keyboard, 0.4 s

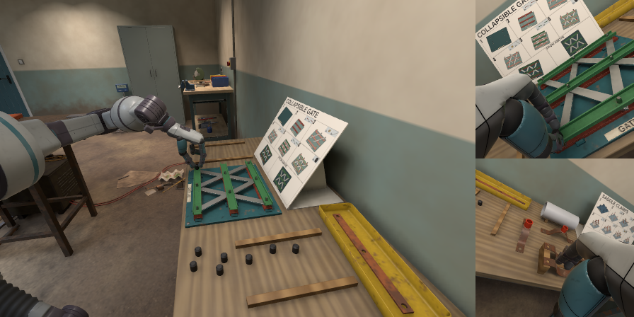R -191 252 57, 0 100 0, 99 0 -17, 119, tips 21 -14 152, 30 130 154, 6 130 155. L -172 375 742, 8 100 2, -98 8 -16, 0, tips 21 -44 153, 25 -73 155, 8 -55 79. Camera 424, -1 43 90, 100 2 0

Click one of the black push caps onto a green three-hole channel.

L> f4 w1 thumb 0 -1 -1
